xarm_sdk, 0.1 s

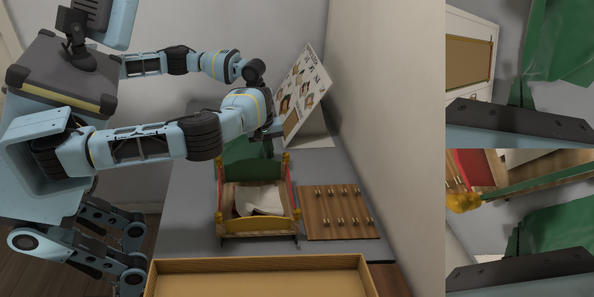R 641 -91 846, 18 -4 -98, -96 22 -18, 2. L 680 138 837, 11 -3 -99, -97 22 -12, 2. Base. Camera 351 -964 1527, 12 81 -58, 98 -20 -7
right.set_servo_cartesian([641.2, -90.6, 846.2, -169.5, -0.2, -102.7])
right.set_gripper_position(14)
left.set_servo_cartesian([679.6, 138.3, 837.1, -173.2, -0.4, -102.8])
left.set_gripper_position(14)
base.move(0.0, 0.0, 0.0)

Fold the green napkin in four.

right.set_servo_cartesian([639.7, -90.2, 846.3, -169.6, -0.2, -102.7])
right.set_gripper_position(0)
left.set_servo_cartesian([678.8, 138.6, 837.3, -173.3, -0.3, -102.8])
left.set_gripper_position(6)
